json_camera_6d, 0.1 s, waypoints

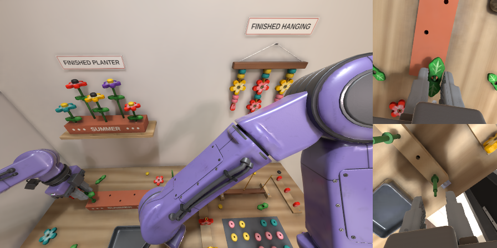R -53 345 377, 0 80 60, 88 28 -38, 30. L -404 278 497, 18 78 60, 4 61 -79, 19. Base. Camera 642, 0 -80 -60
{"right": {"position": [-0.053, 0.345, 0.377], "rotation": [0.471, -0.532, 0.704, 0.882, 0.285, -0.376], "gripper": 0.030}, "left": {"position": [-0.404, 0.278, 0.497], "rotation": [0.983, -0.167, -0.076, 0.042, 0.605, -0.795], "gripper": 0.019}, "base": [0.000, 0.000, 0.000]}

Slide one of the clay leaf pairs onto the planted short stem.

{"right": {"position": [-0.053, 0.345, 0.376], "rotation": [0.471, -0.532, 0.704, 0.882, 0.284, -0.376], "gripper": 0.030}, "left": {"position": [-0.405, 0.286, 0.503], "rotation": [0.983, -0.171, -0.068, 0.051, 0.607, -0.793], "gripper": 0.000}, "base": [0.000, 0.000, 0.000]}
